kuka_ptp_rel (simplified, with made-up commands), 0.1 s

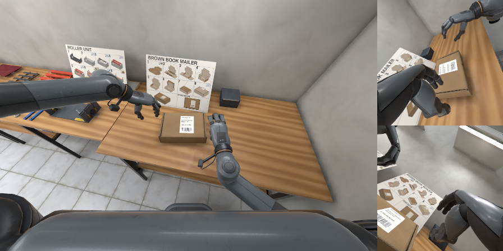R joints -13 37 -43 120 -77 -44 96, 475 -106 160, 78 2 -62, 62 5 78, 50, tips 17 14 123, 27 80 124, 6 80 124, -16 80 121. L joints 73 84 -83 121 103 -39 -21, 519 185 182, -2 4 -100, -41 91 5, 50, tips 17 -14 124, 27 -80 125, 6 -80 124, -16 -80 121. Torso joints 700. Base. Head 0 54. Camera 123 1 645, 59 0 -81, 0 -100 0

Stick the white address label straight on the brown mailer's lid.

R: PTP_REL {A1 0.01, A2 -0.05, A3 -0.04, A4 0.02, A5 0.01, A6 -0.03, A7 -0.10}
R: GRIP(49.8)
L: PTP_REL {A1 -0.20, A2 0.58, A3 0.45, A4 -0.43, A5 1.21, A6 -0.48, A7 -1.41}
L: GRIP(50.1)
